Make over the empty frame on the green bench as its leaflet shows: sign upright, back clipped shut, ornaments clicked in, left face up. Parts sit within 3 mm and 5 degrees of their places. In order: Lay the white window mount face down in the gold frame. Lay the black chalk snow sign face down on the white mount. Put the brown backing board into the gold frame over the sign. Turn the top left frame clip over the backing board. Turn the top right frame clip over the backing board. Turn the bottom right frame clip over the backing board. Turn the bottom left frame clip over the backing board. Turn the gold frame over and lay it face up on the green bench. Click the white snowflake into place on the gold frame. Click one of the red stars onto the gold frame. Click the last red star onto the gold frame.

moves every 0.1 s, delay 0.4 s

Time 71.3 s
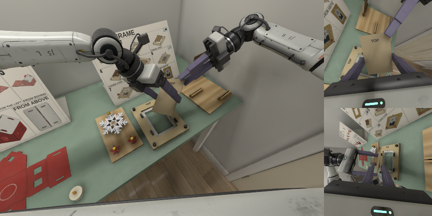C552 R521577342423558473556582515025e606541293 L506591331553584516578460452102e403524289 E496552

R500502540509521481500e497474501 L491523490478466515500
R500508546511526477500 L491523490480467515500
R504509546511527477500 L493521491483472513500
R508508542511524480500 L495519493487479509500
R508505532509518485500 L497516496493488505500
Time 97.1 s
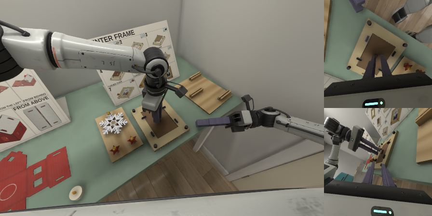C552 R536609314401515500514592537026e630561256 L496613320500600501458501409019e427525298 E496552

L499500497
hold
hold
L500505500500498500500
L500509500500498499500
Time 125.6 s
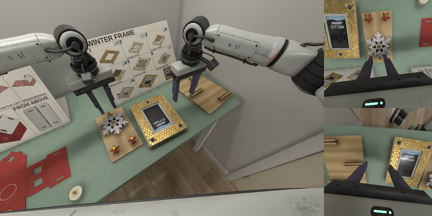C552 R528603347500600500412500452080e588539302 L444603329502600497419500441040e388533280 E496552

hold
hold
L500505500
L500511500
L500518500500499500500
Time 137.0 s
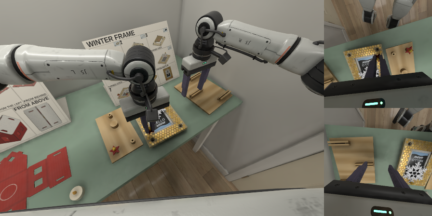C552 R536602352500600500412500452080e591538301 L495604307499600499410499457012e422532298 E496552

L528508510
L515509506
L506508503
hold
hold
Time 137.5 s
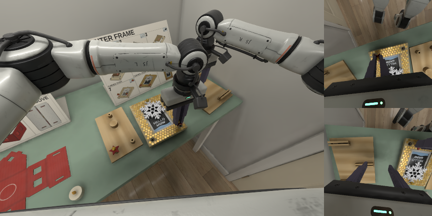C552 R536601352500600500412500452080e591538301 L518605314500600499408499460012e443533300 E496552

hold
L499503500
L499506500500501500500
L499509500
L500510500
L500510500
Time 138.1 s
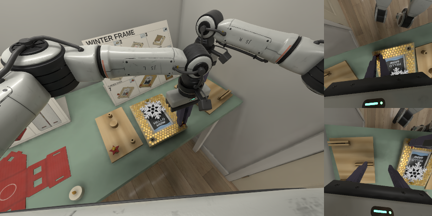C552 R536601352500600500412500452080e591538301 L521608315500600500408500460012e448535300 E496552

L500510499
L500508499
L500507499500500500500
hold
hold
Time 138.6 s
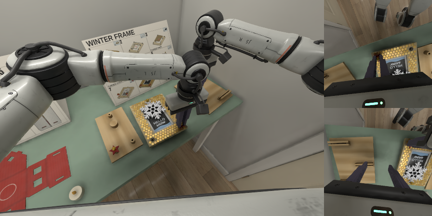C552 R536601352500600500412500452080e591538301 L521613315500600500408500461012e448537300 E496552

hold
L500504499
L500501499
L500498499
L500496499
L500495500
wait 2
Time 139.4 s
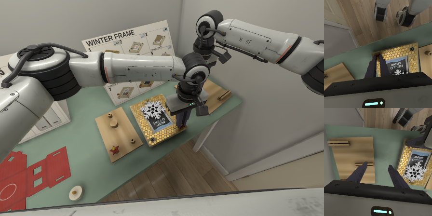C552 R536601352500600500412500452080e591538301 L521613316500600500408500461012e448537300 E496552

hold
L500500500
L500502500
hold
L500500500500500500514
L500499500500500500500
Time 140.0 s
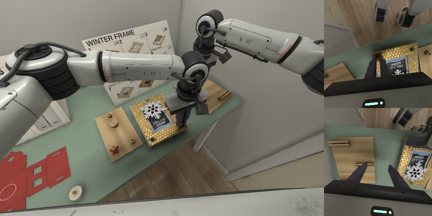C552 R536601352500600500412500452080e591538301 L521612315501600500408501461012e447537300 E496552

hold
hold
hold
hold
hold
L500496500
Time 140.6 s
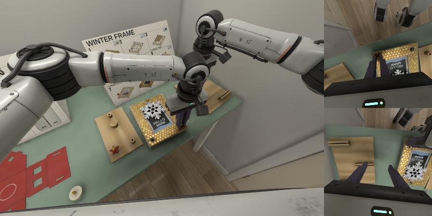C552 R536601352500600500412500452080e591538301 L521613315500600500408500461018e448537300 E496552

L499490500
L495484498
L489481496500500500506
L478483491
L465487486
L453494482
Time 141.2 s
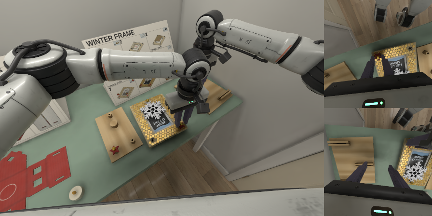C552 R536601352500600500412500452080e591538301 L520610315500600500408500461026e447536300 E496552

L445499479
L442501476
L441502475
L441502476
L442502476
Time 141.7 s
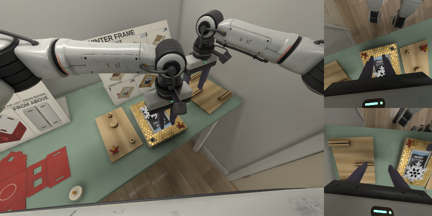C552 R536601352500600500412500452080e591538301 L499603307501600501408501461032e424531298 E496552

L446502477
L453502479e459497467
L465501484e470499473
L477500490e481501481
L489501495e491500491
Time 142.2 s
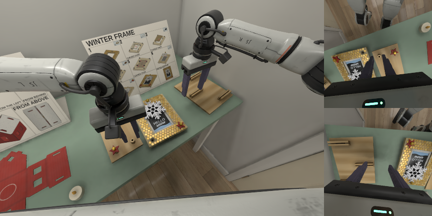C552 R536601352500600500412500452080e591538301 L471603296501600501408502461032e399532288 E496552

L497501499
hold
hold
L499504500
L499508500
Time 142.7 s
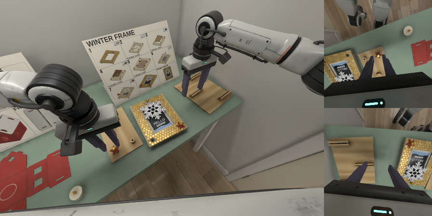C552 R536602352500600500412500452080e591538301 L457604290501600501408501461032e384532275 E496552

L499512500
L499515500500500501500
L499516500
L500514500
L500510500
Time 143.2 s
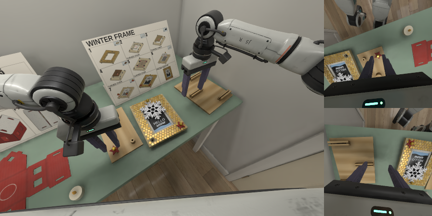C552 R536601352500600500412500452080e591538301 L457606290500600500408500461032e384533275 E496552

L500506500
L500503500
hold
hold
L500500500500499500468
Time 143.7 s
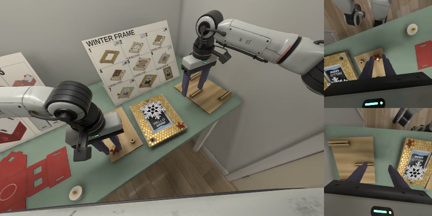C552 R536601352500600500412500452080e591538301 L457613290499600500408499461032e384537276 E496552

hold
L500500500500500500500
hold
hold
hold
hold
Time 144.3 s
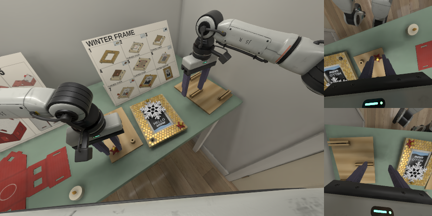C552 R536601352500600500412500452080e591538301 L457614290499600500408499460032e384537275 E496552

hold
L500496500
L500492500
L502486500500501500500
L505481502
L514482504499503500500
L525486507499504500500
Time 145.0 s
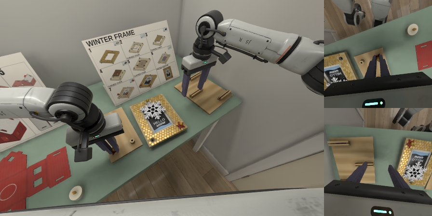C552 R536601352500600500412500452080e591538301 L457613290499600500408499461012e384536275 E496552

L538492511500504500500e536493530
L548496514500504500500e543494533
L551500514
L548502514501501499500
L538505511
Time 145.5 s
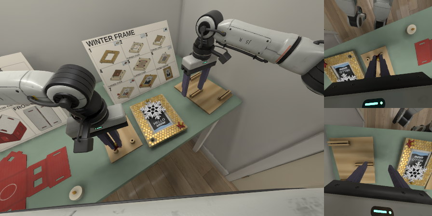C552 R536601353500600500412500452080e591538301 L463605291499600499406499465012e389533281 E496552

L527508508
L515509504
L505507502
L501504501
hold
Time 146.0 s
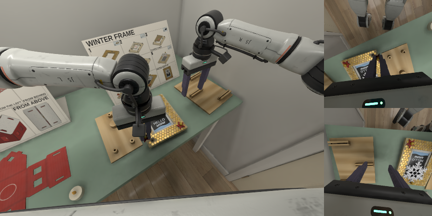C552 R536601352500600500412500452080e591538301 L488605298499600499405499468012e414532295 E496552

hold
hold
L499502500499500500500
L499506500
L500509500499499499500
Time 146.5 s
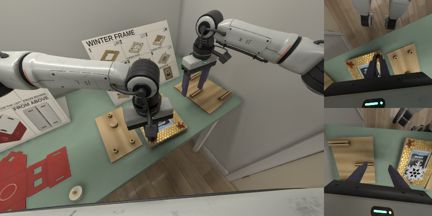C552 R536601352500600500412500452080e591538301 L492608299500600500405500468012e417534296 E496552

L500511500499499499500
L499511500
L500510500
L500507500
L500508500
hold
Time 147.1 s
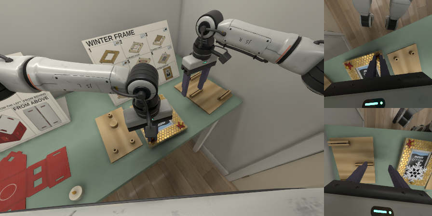C552 R536601352500600500412500452080e591538301 L492612299500600498405500467012e417537296 E496552

L500508500
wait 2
L500506500
L500504500
L500501500
L500499500
L500497500
L500495500
hold
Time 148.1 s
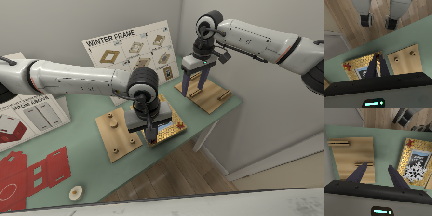C552 R536601353500600500412500452080e591538301 L491613299500600498405500467012e417537296 E496552

hold
hold
L501500500
L501502500
hold
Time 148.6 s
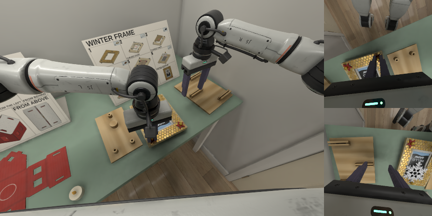C552 R536601352500600500412500452080e591538301 L491612299500600498405500467012e417537296 E496552

L500500500500500500514
hold
hold
hold
hold
L500497500
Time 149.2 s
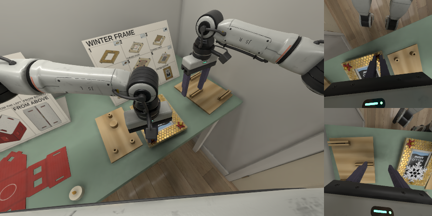C552 R536601352500600500412500452080e591538301 L492613299500600498406500467012e417537296 E496552

L500491500
L500483500
L499476500500500500540
L499468500500500500540
L500461500500500501540
L500458500500500500540
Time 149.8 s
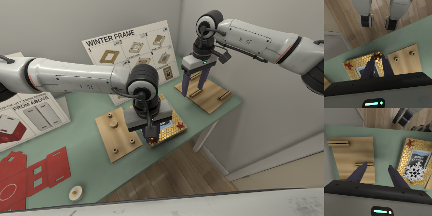C552 R536601352500600500412500452080e591538301 L492610299501600498406500467026e417535296 E496552

L500460500500500500540e501475497
L500470500499500500533e502482498
L501480500e502490499
L500491500
hold
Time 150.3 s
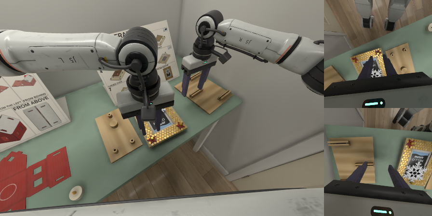C552 R536601352500600500412500452080e591538301 L491592299500600498405500467048e416527296 E496552

hold
hold
hold
hold
hold
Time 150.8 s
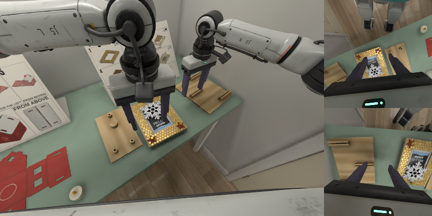C552 R536601353500600500412500452080e591538301 L492583299501600498405500467081e417521295 E496552

hold
hold
hold
hold
hold
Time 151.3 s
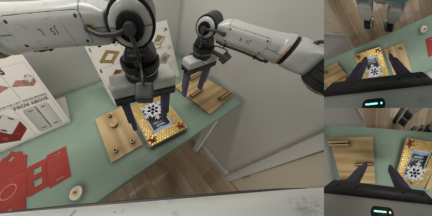C552 R536601352500600500412500452080e591538301 L492583299500600498405500467081e417521295 E496552

hold
hold
hold
hold
hold
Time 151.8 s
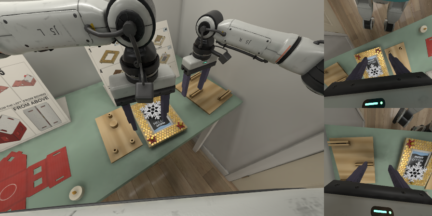C552 R536601352500600500412500452080e591538301 L492583299500600498405500467081e417521295 E496552

done
